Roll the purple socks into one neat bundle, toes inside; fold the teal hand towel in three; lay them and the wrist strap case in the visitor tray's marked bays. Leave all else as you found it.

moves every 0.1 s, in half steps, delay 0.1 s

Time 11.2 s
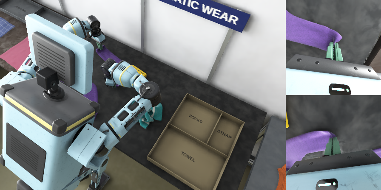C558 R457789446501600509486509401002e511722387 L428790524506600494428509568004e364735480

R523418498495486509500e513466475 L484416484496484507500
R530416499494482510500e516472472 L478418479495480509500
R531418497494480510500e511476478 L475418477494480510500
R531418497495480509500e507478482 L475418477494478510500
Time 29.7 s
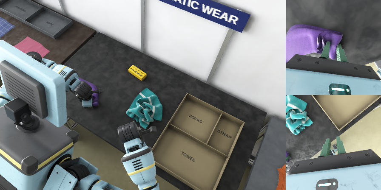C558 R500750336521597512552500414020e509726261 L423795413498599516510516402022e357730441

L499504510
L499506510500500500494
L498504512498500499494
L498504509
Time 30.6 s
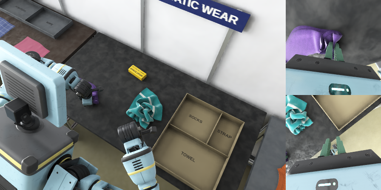C558 R500750336521597512552500414020e509726261 L423795416499599515510515402007e355730442

hold
L500492503490500499500
L499484507480500499500
L497472513467500499500
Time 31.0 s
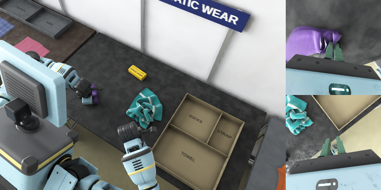C558 R500750336521597512552500414020e509726261 L423793416499599511510511401007e354730442

L496464517457500498500
L495468522451500496500
L495478527451500496500
L494486532451500496500
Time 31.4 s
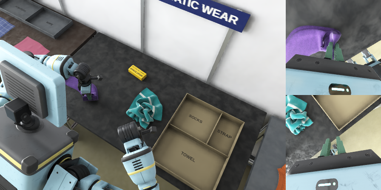C558 R500750336521597512552500414020e509726261 L422787420502598479510479403007e346733444

L493488533453500494500
L492496535454500496500
L495504535456500497500
L495518535459500497500
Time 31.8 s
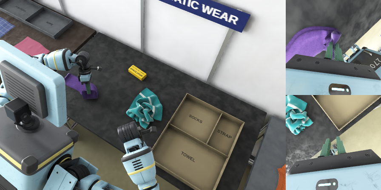C558 R500750336521597512552500414020e509726261 L420785428505585447509447416007e342740445

L495526535463502498500
L495524527471502497500
L496518517480500499510
hold
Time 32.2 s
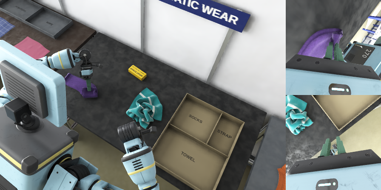C558 R500750336521597512552500414020e509726261 L420789434507569428506427432007e345748443

L500502503497500500500
hold
L500498503
L498484514
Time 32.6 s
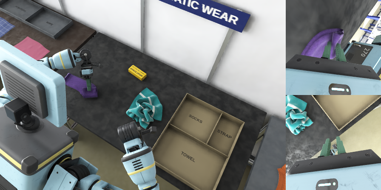C558 R500750336521597512552500414020e509726261 L419790435507567426507425434017e346749443

L497470529503500500507
L498466527517498501500
L500472513531498503516
R500500500 L501484493546498507500
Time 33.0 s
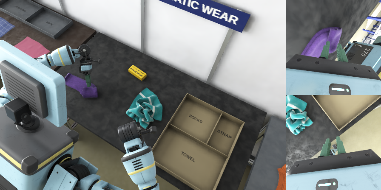C558 R500750337521597512552500414020e509726261 L419785440507570429507429430024e346746443

L502496478556496508508
L503498471562496507500
L503498471562496507509e493444502
L503496471562496507500
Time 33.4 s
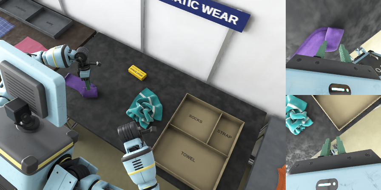C558 R500750337521597512552500414020e509726261 L419783435503594467513467406048e341736445

L503494471560496506506
L503492474555496507500
L502494478546496504500
L500496487527498502500
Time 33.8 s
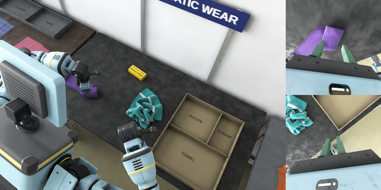C558 R500750336521597512551500414020e509726261 L420782429498600510516510402056e345725444

hold
hold
hold
L500504500
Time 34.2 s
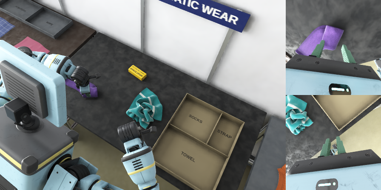C558 R500750337521597512552500414020e509726261 L420782429497598517517517403056e348722443

L503522500499498502500
L503544500
L502550501500496500500
L502542501
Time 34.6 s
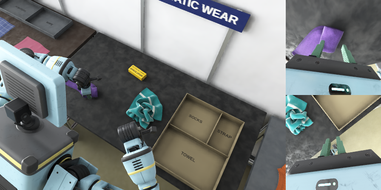C558 R500750337521597512552500414020e509726261 L420788429496599517518517403056e349725443

L502534501
L502526501
L500516500499500502500
L500510500
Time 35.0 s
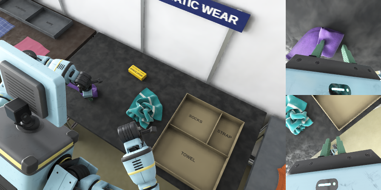C558 R500750336521597512552500414020e509726261 L420794429496599517519517403056e350729443

hold
L502504501
hold
L499504502500500500486
L499504504
L498504509498500499473
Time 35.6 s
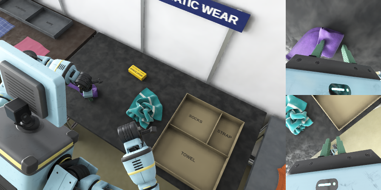C558 R500750336521597512552500414020e509726261 L420795429496598517519518403055e350730443

L498504509
L498506509497500500490
L497506510499500502490
L497506510499500502490
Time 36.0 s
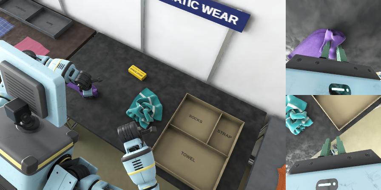C558 R500750336521597512552500414020e509726261 L420794430496598517519518403022e349729443

L497504513499500502490
L497504510497500500493
L498504509498500499494
L499504504500500500495
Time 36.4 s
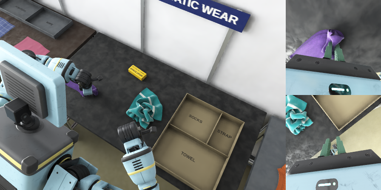C558 R500750336521597512552500414020e509726261 L420794433496599517519517403010e348729444

L499504502500500500495
L499506502500500500495
hold
L499504502
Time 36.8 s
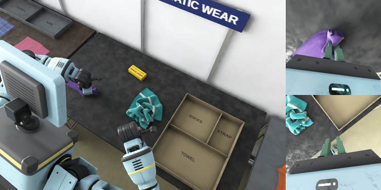C558 R500750336521597512552500414020e509726261 L420794433497599517519517403010e348729444

hold
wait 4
L497494503491496498500
L495484506481490497500
L491472508470486493500
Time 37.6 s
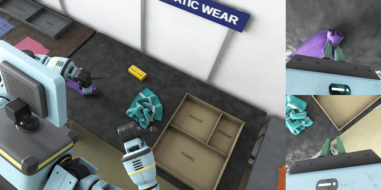C558 R501750336521597512552500414020e509726261 L419792433497599512521513403010e347729444

L489464509462482489500
L487466513460476485500
L486474514462472484500
L483482517466470482500
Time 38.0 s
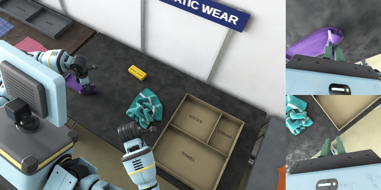C558 R500750337521597512552500414020e509726261 L417786436506599486536485408010e338731446

L482488519466470482500
L480490520466470482500
L480492520467470480500
L479498522468468479500
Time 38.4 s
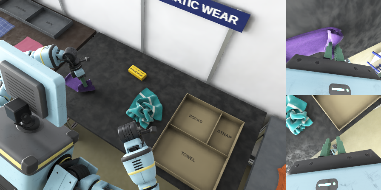C558 R500750337521597512552500414020e509726261 L413783439525591466551458425010e325737447

L478508523470468477500
L478520523474468475500
L478528523477468475500
L480526520481474479500
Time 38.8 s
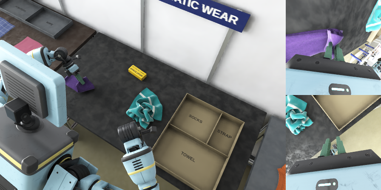C558 R500750337521597512552500414020e509726261 L409785444549576457556435449009e310744444

L486518514486482486510
L494510508492490494500
L499504502
hold
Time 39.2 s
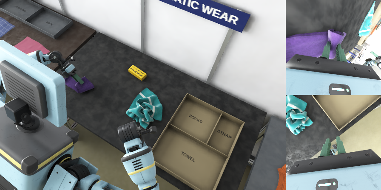C558 R500750337521597512552500414020e509726261 L406789447561567458555426462020e301749441

L497498500
L487484510
L476468516502500501508e483476499
L479464516509502511500
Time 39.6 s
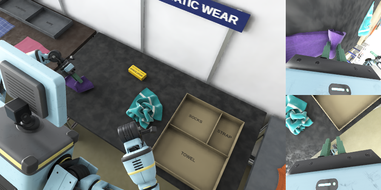C558 R501750337521597512552500414020e509726261 L405787447561567458556426462020e300749441

L491470508518502523517
L508484496526504537500
L523496488534504547509
L531500484539504551500
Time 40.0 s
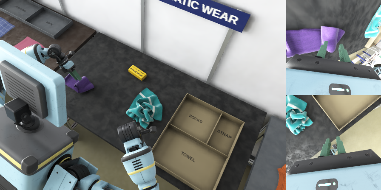C558 R500750337521597512552500414020e509726261 L403781449544584468568445451043e303741443

L531498484539502551510
L530496483539502551500
L530494483537504549506
L526494485534504544500
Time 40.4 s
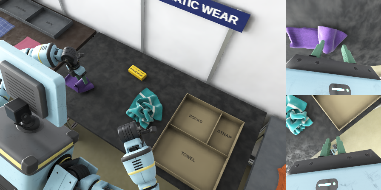C558 R500750337521597512551500414020e509726261 L410781446508599494579489440061e325730446

Re500500500 L522494487529502537500e594462482
L512496492518502523500
hold
L499502502
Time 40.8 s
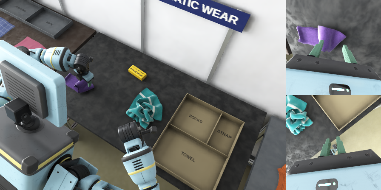C558 R501750336521597512551500414020e509726261 L414780444486599510577517439062e344723444

hold
hold
hold
L500514497500504500500
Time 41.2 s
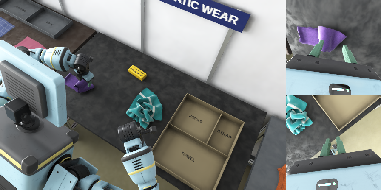C558 R500750337521597512552500414020e509726261 L414780444486598511577518439062e344723444

L496536492500510500500
L495550491500514500500
L495550491501514498500
L496542492501510498500
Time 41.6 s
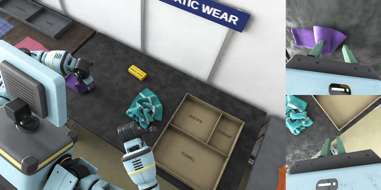C558 R500750337521597512552500414020e509727261 L413786442487598511573518434062e344726444

L497532495500508500500
L498522496
L498514499500502500500
hold
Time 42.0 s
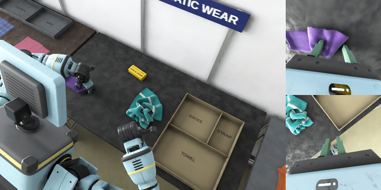C558 R500750337521597512552500414020e509726261 L412794441488598513569518430062e343730445

hold
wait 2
L497504500498500499485
L493504505
L491504508498500499472
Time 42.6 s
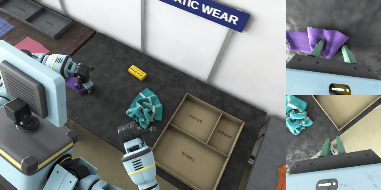C558 R500750336521597512552500414020e509726261 L412794441488598513569518429052e343730445

L492504509
L492504509497500500490
L489504509497500500490
L489506509498500499490
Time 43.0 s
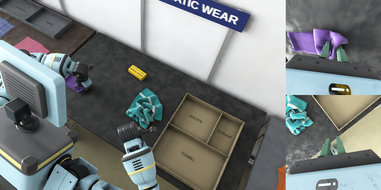C558 R500750336521597512552500414020e509726261 L410794443488598513568518429022e341730445

L489504509500500500490
L492504506500500500492
L495506506500500500493
L497506503500500500495
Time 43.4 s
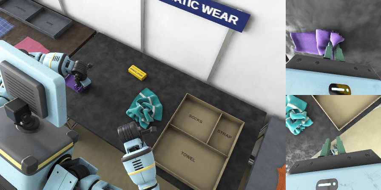C558 R500750336521597512552500414020e509727261 L409793445488598513568518429009e339730446

L499504502499498502495
hold
L499506502498500499500
hold
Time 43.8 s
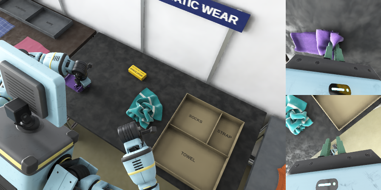C558 R500750336521597512552500414020e509727261 L408793445488598513569518429008e339730446

hold
hold
hold
L496488502492498494500
L492476504483496483500
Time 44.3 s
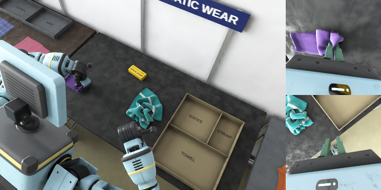C558 R500750336521597512552500414020e509726261 L408793445488599513568517429008e339730446

L485460508472492474500
L481450510467490467500
L476456514466490463500
L470472517467488462500
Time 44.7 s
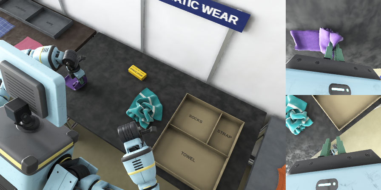C558 R500750337521597512552500414020e509727261 L405784447509599492573488433008e326730446

L465480520468486460500
L464484522468486460500
L464494522470486462500
L464508522471486466500
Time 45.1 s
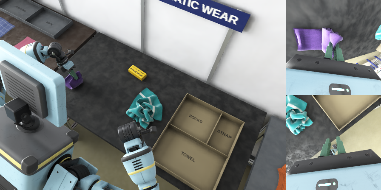C558 R500750337521597512552500414020e509727261 L398780451539588472571452447008e305736444

L465524520477488468500
L467532517482490472500
L474530515485492477500
L483524511490494484514
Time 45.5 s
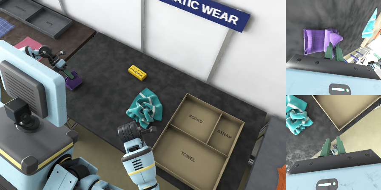C558 R500750337521597512552500414020e509727261 L390785455560572464561430463008e291743438

L491512505494496492500
L496504502
hold
L499498502
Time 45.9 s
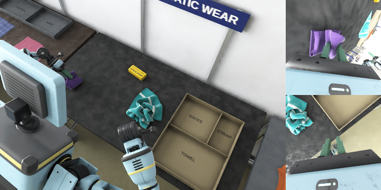C558 R500750337521597512552500414020e509727261 L389787456564567463558426467022e288746436

L486484507
L473468514502500501507e484480494
L474464512507502511500e494474500
L488468505515504523514e511470509
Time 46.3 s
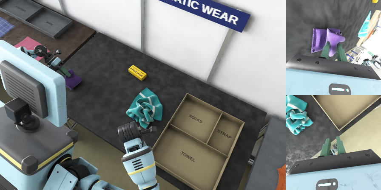C558 R500750337521597512552500414020e509727261 L385783458563568464559427466029e286744435

L511482493523504538500
L527494483533504548509
L535498477536506554500
L535496477536506554508
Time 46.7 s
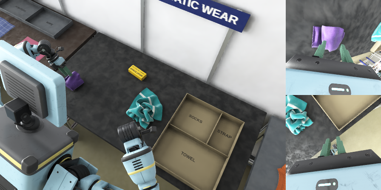C558 R500750337521597512552500414020e509727261 L387780456543586474573449454046e293737439

L534496479534506552500
L534494479534504552506
L531494482531504547500
L527494483528504539500
